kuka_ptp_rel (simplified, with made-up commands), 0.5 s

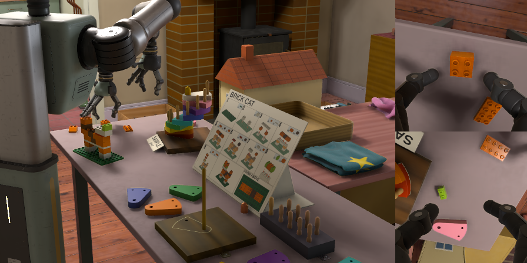R joints 107 7 -117 64 -73 26 78, 644 -66 176, 1 3 -100, 35 94 3, 53, tips 0 -36 145, 23 103 129, 0 35 146, -23 102 129. L joints 94 9 -123 56 -69 22 -77, 640 144 47, -7 3 -100, 80 -59 -8, 53, tips 0 36 145, 23 -96 135, 0 -35 146, -23 -102 129. Torso joints 716. Base. Camera -1373 -1054 757, 88 34 -32, 36 -93 -1

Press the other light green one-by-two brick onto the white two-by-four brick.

R: PTP_REL {A1 -8.65, A2 3.65, A3 3.13, A4 -4.27, A5 1.12, A6 -8.95, A7 29.07}
R: GRIP(54.2)
L: PTP_REL {A1 -0.19, A2 -0.03, A3 -0.08, A4 -0.17, A5 0.14, A6 -0.02, A7 -0.07}
L: GRIP(53.6)
